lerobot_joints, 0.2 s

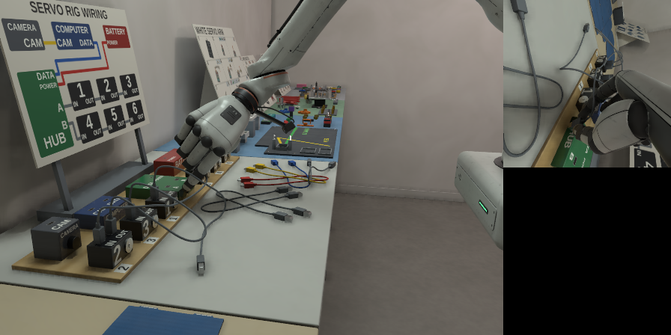R joints 21 41 99 -89 -59 13, 727 -64 57, 64 0 -77, 0 100 0, 0, tips 29 58 175, 32 89 178, 8 53 98, -14 52 85, -30 52 79. Torso joints 584. Base. Camera 396 795 344, 21 -94 -28, -98 -22 1
{"j1.pos": 20.8, "j2.pos": 41.4, "j3.pos": 99.0, "j4.pos": -88.6, "j5.pos": -58.7, "j6.pos": 13.2, "grip.pos": 0, "thumb_x.pos": 29.2, "thumb_y.pos": 58.3, "thumb_z.pos": 174.9, "index_x.pos": 32.1, "index_y.pos": 89.3, "index_z.pos": 178.1, "middle_x.pos": 7.9, "middle_y.pos": 52.5, "middle_z.pos": 97.8, "ring_x.pos": -13.9, "ring_y.pos": 52.3, "ring_z.pos": 85.0, "little_x.pos": -29.9, "little_y.pos": 52.2, "little_z.pos": 79.5, "t1.pos": 584.2, "forward.pos": 0.0, "left.pos": 0.0, "turn_left.pos": 0.0}

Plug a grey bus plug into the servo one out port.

{"j1.pos": 21.0, "j2.pos": 41.5, "j3.pos": 100.2, "j4.pos": -84.7, "j5.pos": -58.5, "j6.pos": 7.5, "grip.pos": 0, "thumb_x.pos": 30.5, "thumb_y.pos": 72.5, "thumb_z.pos": 169.6, "index_x.pos": 30.4, "index_y.pos": 74.6, "index_z.pos": 173.6, "middle_x.pos": 7.9, "middle_y.pos": 52.6, "middle_z.pos": 97.7, "ring_x.pos": -14.0, "ring_y.pos": 51.5, "ring_z.pos": 85.7, "little_x.pos": -29.1, "little_y.pos": 52.3, "little_z.pos": 79.4, "t1.pos": 584.1, "forward.pos": 0.1, "left.pos": 0.1, "turn_left.pos": 0.0}
